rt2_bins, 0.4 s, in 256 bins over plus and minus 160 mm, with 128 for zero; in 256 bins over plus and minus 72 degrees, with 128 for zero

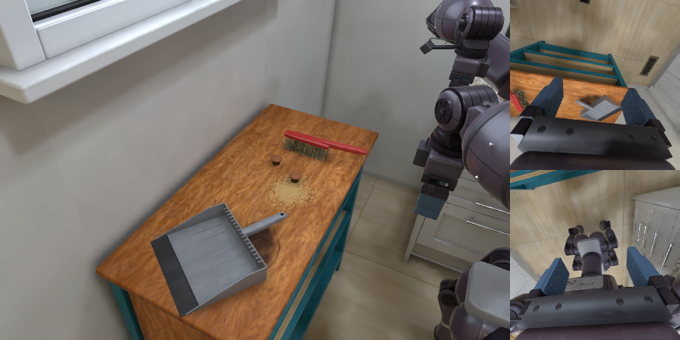R 448 -103 326, 0 0 -100, 0 -100 0, 94. L 435 302 312, 0 0 -100, 0 100 0, 94. Camera 468 914 783, 37 -68 -63, -87 -48 0

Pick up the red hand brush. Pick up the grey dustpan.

0 132 128 98 128 130 128 0 132 128 98 127 130 128 0
